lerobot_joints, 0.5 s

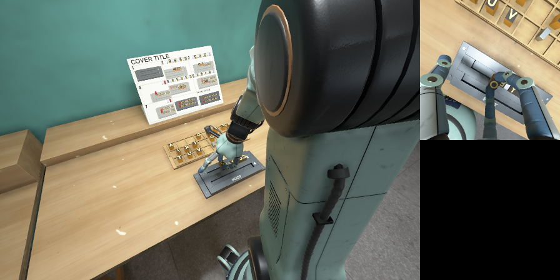R joints 48 -4 135 34 40 40, 253 -201 66, 25 7 -97, -36 -92 -16, 64, tips 0 -82 147, 16 9 147, -16 9 147. Torso joints 204. Base. Camera 28 146 577, 45 -57 -69, -78 -62 0
{"j1.pos": 47.8, "j2.pos": -4.3, "j3.pos": 135.2, "j4.pos": 33.7, "j5.pos": 40.2, "j6.pos": 39.6, "grip.pos": 45, "thumb_x.pos": 0.0, "thumb_y.pos": -82.1, "thumb_z.pos": 146.5, "index_x.pos": 16.1, "index_y.pos": 9.5, "index_z.pos": 147.0, "middle_x.pos": -16.2, "middle_y.pos": 9.5, "middle_z.pos": 146.8, "t1.pos": 204.2, "forward.pos": 0.0, "left.pos": 0.0, "turn_left.pos": 0.0}

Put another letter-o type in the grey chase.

{"j1.pos": 48.5, "j2.pos": -2.1, "j3.pos": 137.0, "j4.pos": 39.3, "j5.pos": 37.4, "j6.pos": 33.1, "grip.pos": 34, "thumb_x.pos": 0.0, "thumb_y.pos": -81.8, "thumb_z.pos": 146.7, "index_x.pos": 5.9, "index_y.pos": 8.6, "index_z.pos": 143.0, "middle_x.pos": -6.1, "middle_y.pos": 7.7, "middle_z.pos": 142.9, "t1.pos": 204.2, "forward.pos": 0.0, "left.pos": 0.0, "turn_left.pos": 0.0}
